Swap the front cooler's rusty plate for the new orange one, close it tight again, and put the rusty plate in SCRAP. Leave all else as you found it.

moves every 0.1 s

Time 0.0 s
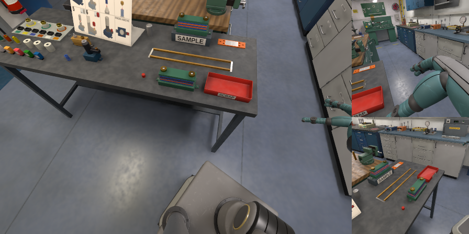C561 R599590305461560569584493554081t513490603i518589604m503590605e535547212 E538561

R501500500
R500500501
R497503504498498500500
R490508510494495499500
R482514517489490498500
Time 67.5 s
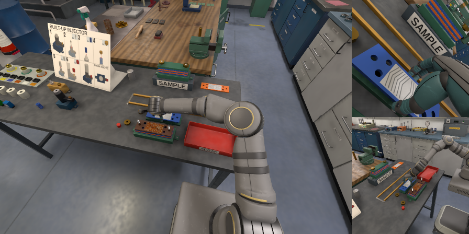C552 R483654373499600500523500597051t513507605i518571606m503571605e543579309 E513552

hold
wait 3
R500500500t500514498i500491499m500494499
Rt500499500i500499500m500499500
Ri500501500m500501500
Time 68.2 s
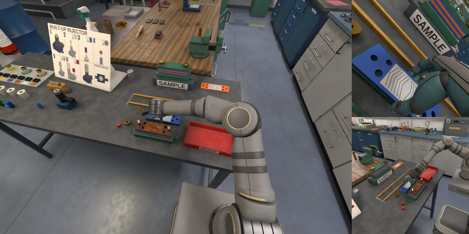C552 R482656373499600500523500597054t513505604i518572606m503572605e543580310 E513552

Rt500499500i500502500m500502500
Rt500499500i500503500m500503500
Rt500498500i500503500m500503500
Rt500495500i500505500m500504500
Rt500497500i500503500
hold
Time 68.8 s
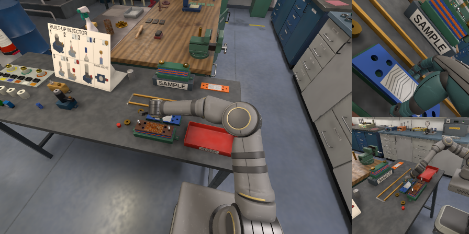C552 R482656373499600500523500597064t513501605i518577606m503577605e543580310 E513552

hold
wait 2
R501490500t500497500i500503500m500503500
R501479500
R502464500t500498500e506487493
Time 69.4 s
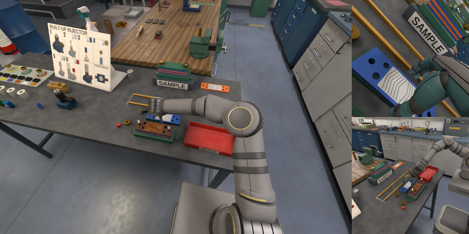C552 R482654373499600500523500597068t512499605i518580606m503580605e543578309 E513552

R501454499e507484490
R499448495e506481488
R496450487e503480486
R490467472
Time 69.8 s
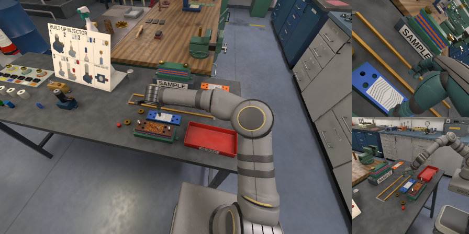C552 R481635370499600500523500597069t512498605i518580606m503580605e545572305 E513552

R483487457
R479503448500500499500
R479512448e490491493
R486522462e491500500
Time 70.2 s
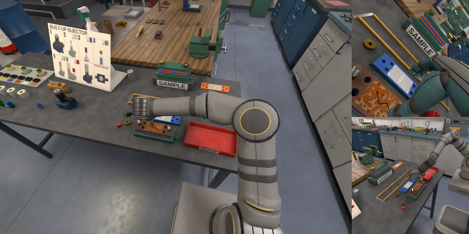C552 R475635355500600501523500597069t512498605i518580606m503580605e543567301 E513552

R492530478
R498530492
R500523497
R501513500
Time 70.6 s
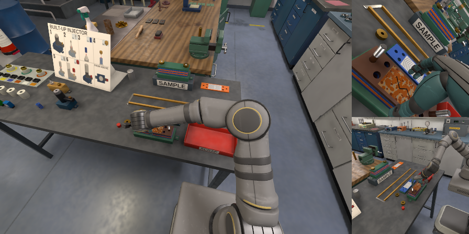C552 R473646349500600500523500597069t512498605i518580606m503580605e540569303 E513552

hold
hold
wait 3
Rt500505500i500496500m500494500
Rt500511500i500490500m500489500
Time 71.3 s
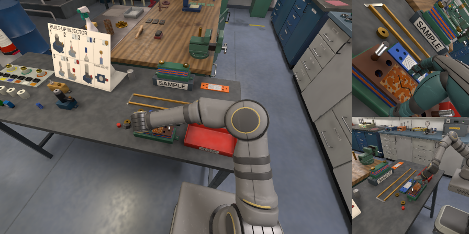C552 R473647349500600500523500597064t513501605i518578606m503577605e540570303 E513552

Rt500512500i500490500m500488500
Rt500510500i500490500m500495500
Rt500501500i500501500m500499500
Rt501511500i499496500m500496500
Rt501522498i499489499m500493499
Rt502529495i499483498m500490498
R501498500
R501496500t502528495i500482498m501488498
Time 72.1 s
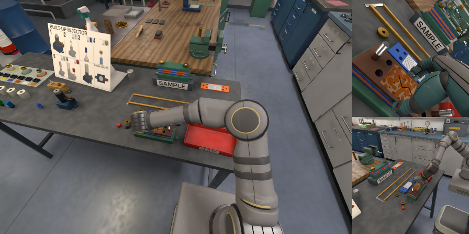C552 R473646349500600500523500597051t513508605i517571606m503572605e540570303 E513552

R501495500
hold
R501497500
hold
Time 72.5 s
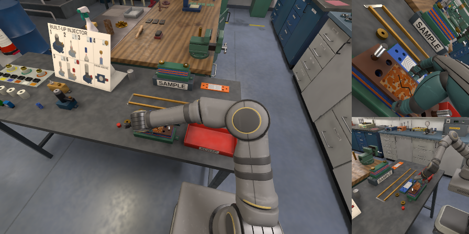C552 R473645349500600500523500597051t513507605i518571606m504572605e540569303 E513552

hold
hold
R501497500
R502494500
R502490499
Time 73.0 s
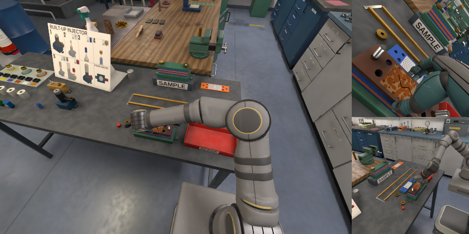C552 R473645349500600500523500597051t513507605i518571606m504572605e540569302 E513552

R501487499
R501485500
R501484500
R501483500
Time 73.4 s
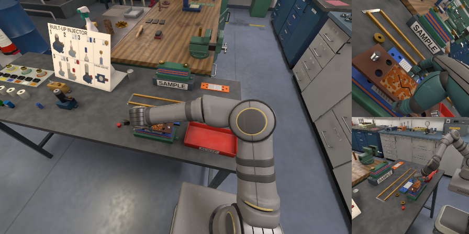C552 R473639349500600500523500597051t513507605i518571606m504572605e541567301 E513552

R501483500e504497497
R501483500
R501486500
R501490500
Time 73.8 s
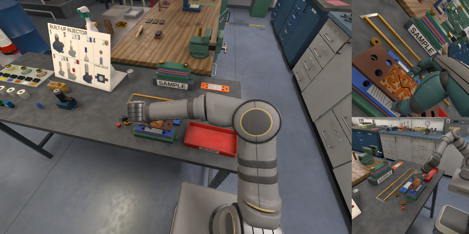C552 R473634349500600500523500597051t513507605i518571606m504572605e542565300 E513552

hold
hold
hold
R511497499
R521495497
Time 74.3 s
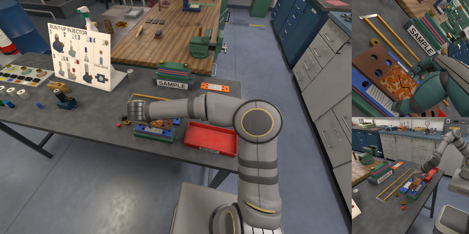C552 R474633349500600500523500597051t513507605i518571606m504572605e543565299 E513552

R538494494
R550496492e536482476
R560498491500501500500e541482470
R564500491e542484465
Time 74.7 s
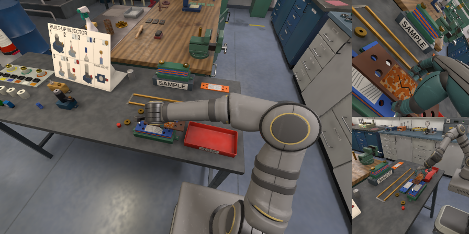C552 R486632347499600500523500597051t513507605i518571606m504572605e554559291 E513552

R565500490e541487461
R566500490499501499500e542493461
R566500490499502499500e545500463
R566501491e547508464
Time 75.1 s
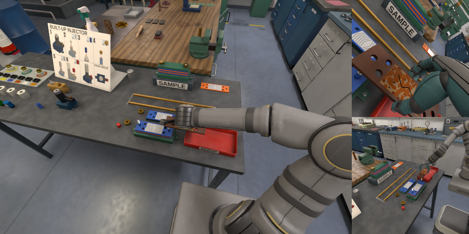C552 R512632343500600500524500597051t513507605i518571606m504572605e569555278 E513552

R565504491e547513463
R563509491500502500500e542516464
R553521492
R541531494
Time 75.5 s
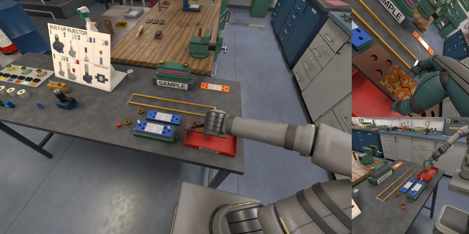C552 R533636340499600500525500597051t513507605i518571606m504572605e584560265 E513552

R524534497
R511529499
R503518500
hold
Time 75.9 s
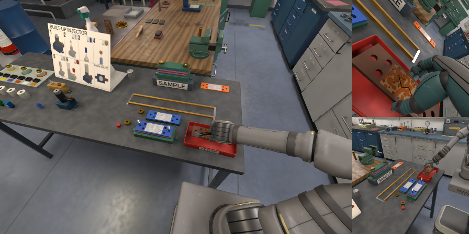C552 R539646339500600500526500597051t513507605i518571606m504572605e585561266 E513552

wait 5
R500499501
hold
hold
R500500500
hold
hold
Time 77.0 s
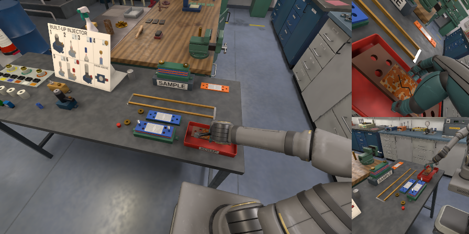C552 R539647339500600500526500597051t513507605i518571606m504572605e585561266 E513552

R500506500
R500514500
R500520500
R500522501
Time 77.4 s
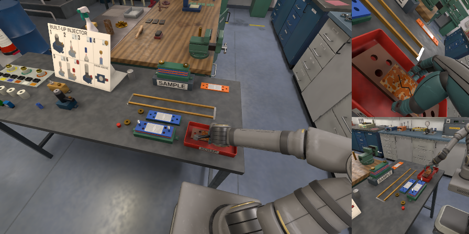C552 R539652339500600500526500597051t513507605i518571606m504572605e584561269 E513552

R500520500
R500515500
R501509500
hold
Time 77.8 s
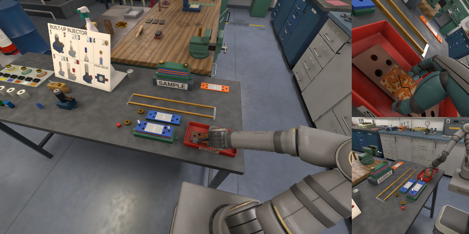C552 R539657339500600500526500597051t513507605i518571606m504572605e584563273 E513552

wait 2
Rt501521497i500487499m499491499
Rt500507500i500496500m500497500
Rt500499500i500501500m500501500
Rt500499500
Rt500499500i500502500m500502500
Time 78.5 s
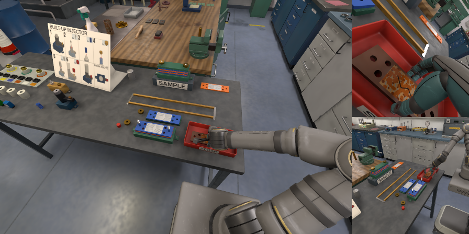C552 R539657339500600500526500597056t513505605i518573606m504573606e584563274 E513552

Rt500499500i500502500m500503500
Rt500497500i500504500m500504500
Ri500503500
Ri500501500
hold
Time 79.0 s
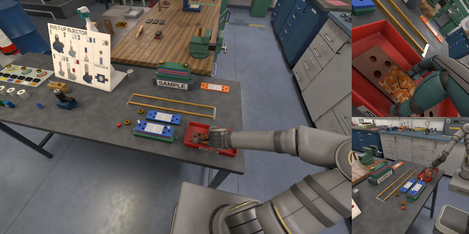C552 R539657339500600500526500597062t513502605i518576606m504577606e584563274 E513552

Ri499500500
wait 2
R500490500t500499500i500502500m500501500
R500478500
R500462501501501500500e500490474
R501454503503500499500e503493471
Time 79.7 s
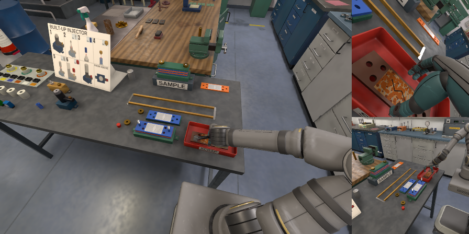C552 R539650339500600500526500597064t513501605i518578606m504578606e583561269 E513552

R504460516509500498500
R508473530515499496500
R510487542520499495500
R512494548522499495500
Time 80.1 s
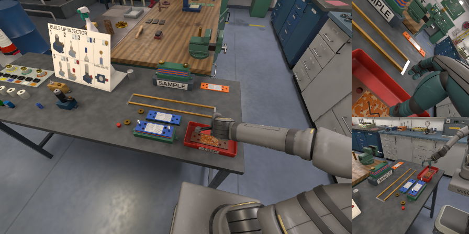C552 R541639348504599515525484595064t513501605i518578606m504578606e582559266 E513552

R512499553522499495500
R513501558522499495500
R514502561519499496500
R515504562516499497500
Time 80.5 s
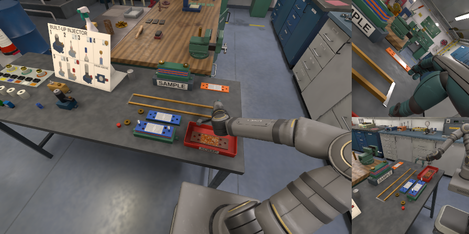C552 R546639369509591540523459588065t513501605i518578606m504578606e583564278 E513552

R515506563511500497500
R515508563
R515509564501499499500
R516510565497499500500
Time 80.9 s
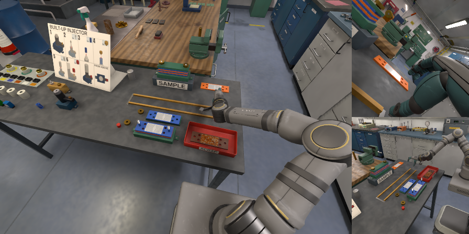C552 R551641391511587548521451585065t513501605i518578606m504578606e583575290 E513552

R517511565492499501500
R516512565489499502500
R515512562487499503500e471534538
R513512558486499504500e467544539
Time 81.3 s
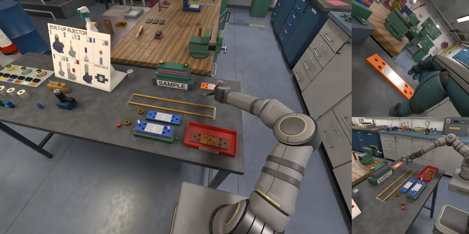C552 R556645411510592539521460589065t513501605i518578606m504578606e575584303 E513552

R509515545488499503500
R505518529490499503500
R503516514
R502509506497500501500
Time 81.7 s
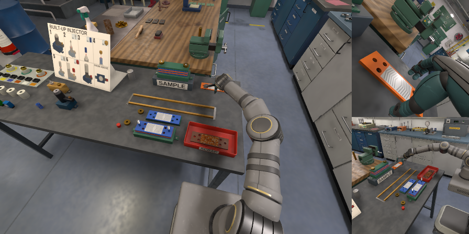C552 R559651425505597524522475594065t513501605i518578606m504578606e566598312 E513552

hold
hold
hold
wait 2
R500500499
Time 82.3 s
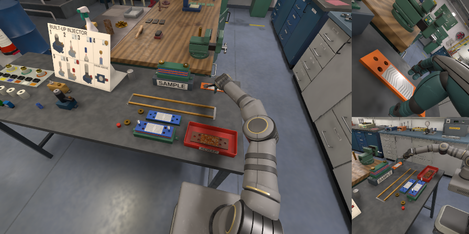C552 R559651426505597523522476595065t513501605i518578606m504578606e565600313 E513552

hold
hold
R501499499
hold
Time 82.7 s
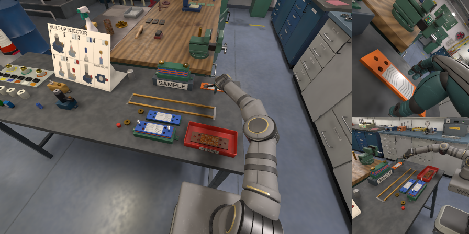C552 R559652426505597523522476595065t513501605i518578606m504578606e565599313 E513552

hold
hold
Rt502501500i500502499m500501500
Rt522513500i501508498m500507500
Rt543535491i502526490m500518500
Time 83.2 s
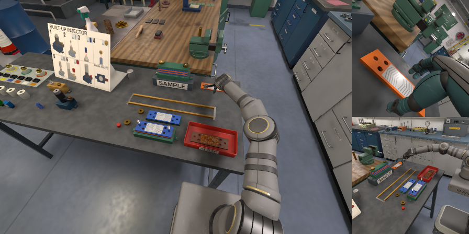C552 R559651426505597523522476595063t526507606i518583604m504582606e565599313 E513552

Rt545556476i504533483m500536491
Rt521566463i504529481m500540482
Rt492557464i503518485m500530482
Rt483535477i501509491m500513490
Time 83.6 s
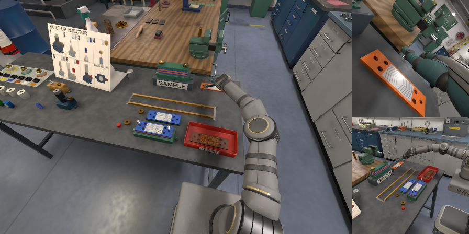C552 R559651426505597523522476595030t557578567i522618584m503625589e565599313 E513552

Rt488515490i500505495m500506494
Rt494505497i500502498
R501504500t497501500
R502515500
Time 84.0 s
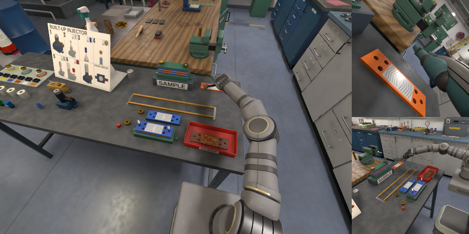C552 R559652426505597523522476595025t548587562i522621581m503628586e565599313 E513552

R504526501
R505533502
R504534502
R503529501
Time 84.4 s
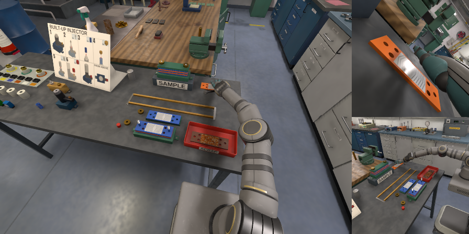C552 R560664426505597523522476595025t547587563i522621581m503629586e564605314 E513552

R501521500
R501512497
R499505494
R498501489
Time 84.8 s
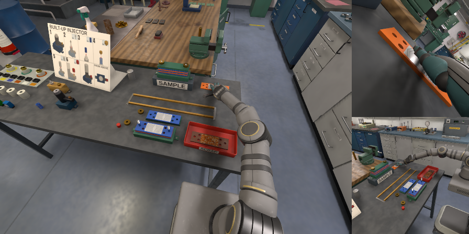C552 R560668425505597523522476595025t547587563i522621581m503629586e564607314 E513552

R497500483e516481493
R495500476e520476489
R494500471e521474487
R493500468
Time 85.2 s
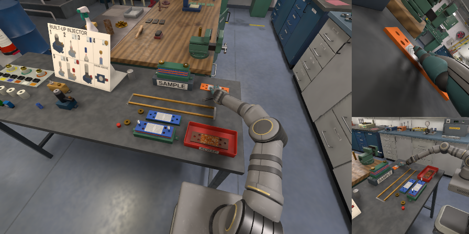C552 R558668417506597524522475594026t547587563i522621580m503630584e570600311 E513552

R493500467
R494500469i500499501
R495500473m501498502
R496500480m501498503
